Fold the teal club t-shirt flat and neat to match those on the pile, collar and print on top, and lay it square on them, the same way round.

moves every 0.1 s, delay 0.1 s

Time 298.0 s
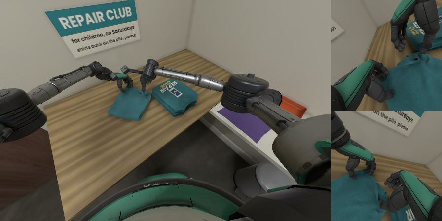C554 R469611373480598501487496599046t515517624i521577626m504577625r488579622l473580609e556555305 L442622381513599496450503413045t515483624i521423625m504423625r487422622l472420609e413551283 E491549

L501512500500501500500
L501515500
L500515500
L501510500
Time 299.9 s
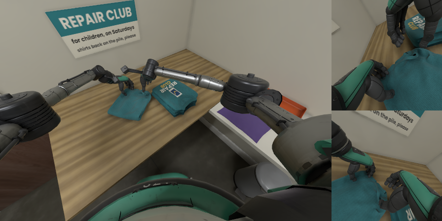C554 R469611373480598501487496599046t515517624i521577626m504577625r488579622l473580609e556555306 L442628381513599495450502414046t515484625i521423625m505422626r487422622l472420609e418554285 E491549

Ll500506500
Li500505500m500506499r500505500l500506500
L501504499t500494499i500505500m500506499r500505500l500506500
Li500505500m500506499r500505500l500505500
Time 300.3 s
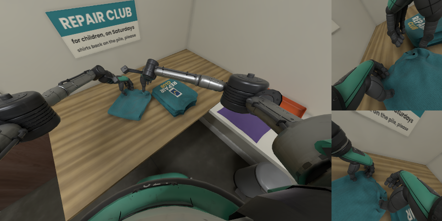C554 R469611373480598501487496599046t515517624i521577626m504577625r488579622l473580609e556555306 L442628381513599495450502414039t515482625i521428625m504429625r487427622l472428609e418554285 E491549

L500504500500500499500t500494500i500505500m500505500r500505500l500505500
L500504500t500495500i500505500m500504500r500505500l500505500
Lt500499500i500505500m500505500r500505500l500505500
L501505499i500505500m500505500r500506500l500505500
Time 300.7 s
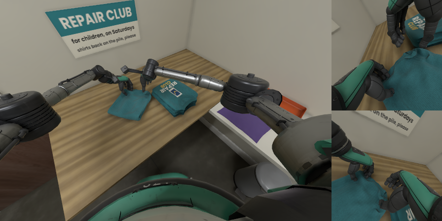C554 R469611373480598501487496599046t515517624i521577626m504577625r488579622l473580609e556555306 L442628381513599495450502414031t515480625i521435625m504434625r487434622l472435609e418554285 E491549

Li500505500m500505500r500506500l500505500
L500504499t500499500i500505500m500505500r501506500l501505500
Li500505500m500506500r501506500l501505500
Li500506500m500506500r500506500l500505500
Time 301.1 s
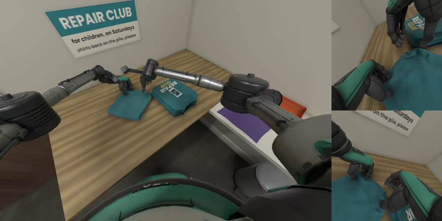C554 R469611373480598501487496599046t515517624i521577626m504577625r488579622l473580609e556555306 L442628381513599495450502414027t515481625i521440626m504439626r487440622l472441609e418554285 E491549

L500505499i500506500m500506500r500506499l500505500
Li500507500m500507500r500507499l500505500
Li500507499m500507499r500506499l500505500
Li500508498m500508499r500506500l500505500
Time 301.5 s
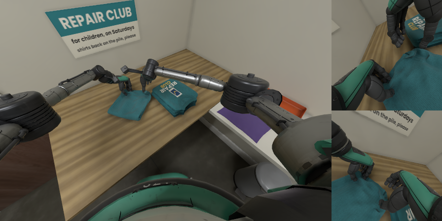C554 R469611373480598501487496599046t515517624i521577626m504577625r488579622l473580609e556555306 L442628381513599495450503414022t515482625i521446626m504445627r487447622l472447609e418554285 E491549

Lm500508499r500505500
Lt501485498i499505498m501504498
L499505498t502472494i498510496m501506496
Lt503463489i498515493m501509494
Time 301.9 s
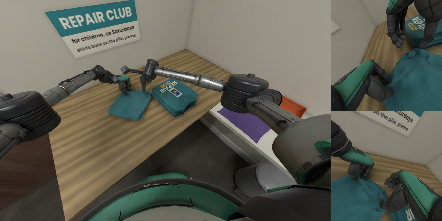C554 R469611373480598501487496599046t515517624i521577626m504577625r488579622l473580609e556555306 L442628381513599495450503414012t515479624i521453624m504450626r487452622l472451609e418554285 E491549

Lt502468489i499515493m501510496
Lt502471489i499517492
Lt502470489m501510496
Lt502469489m500510495
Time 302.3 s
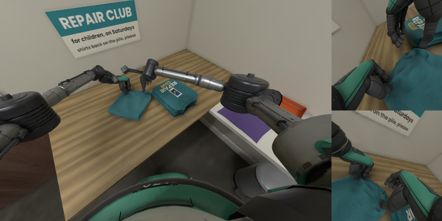C554 R469611373480598501487496599046t515517624i521577626m504577625r488579622l473580609e556555306 L442628381514599496450503414004t517472624i521453624m505452626r487452622l472451609e418554284 E491549

hold
Li498516492
Lt502468488
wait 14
L500504499
hold
hold
hold
R501503499
R502507498500500499500
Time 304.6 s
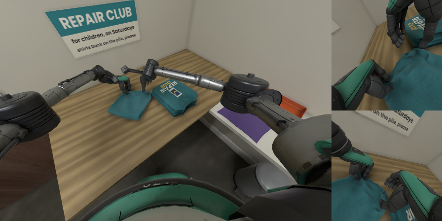C554 R469611373480598501487496599046t515517624i521577626m504577625r488579622l473580609e556555306 L442628381513599495450503414004t517471624i522452625m505452626r487452622l472451609e418554284 E491549

R502511497
R502513497
R502515497
R502516497500500499500
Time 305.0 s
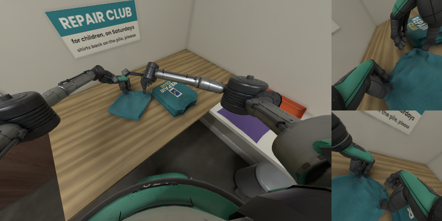C554 R470614372481598501487496599046t515517624i521577626m504577625r488579622l473580609e556557305 L442628381513599495450503414004t517471624i522452625m505452626r487452622l472451609e418554284 E491549

R502517498
R501516499
R501511499
hold
